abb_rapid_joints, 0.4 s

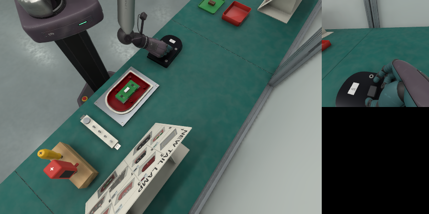R joints -86 78 -21 118 -3 -70 83, 215 424 48, -32 63 -71, 89 46 0, 23, tips 15 20 124, 15 73 125, 7 44 74, -10 40 66, -22 39 59. Torso joints 815. Base. Camera 773 98 753, -34 18 -92, 47 88 0
MoveAbsJ [-85.8,78.5,-20.7,118.0,-2.9,-70.2,82.5], vmax, fine, tool0;
g_MoveTo 23.1;
Set_thumb [15.2,20.3,124.1];
Set_index [15.0,73.3,125.2];
Set_middle [6.7,43.6,73.7];
Set_ring [-9.8,40.4,65.7];
Set_little [-21.6,39.0,59.3];
Set_torso [815.5];
Set_base [0.0,0.0,0.0];

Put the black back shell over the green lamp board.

MoveAbsJ [-85.6,79.5,-20.3,117.2,-2.5,-70.3,82.3], vmax, fine, tool0;
g_MoveTo 23.0;
Set_thumb [15.0,20.4,124.0];
Set_index [15.0,73.6,125.2];
Set_middle [6.7,44.1,73.3];
Set_ring [-9.8,40.5,65.6];
Set_little [-21.3,39.1,58.4];
Set_base [-0.2,-0.1,0.0];
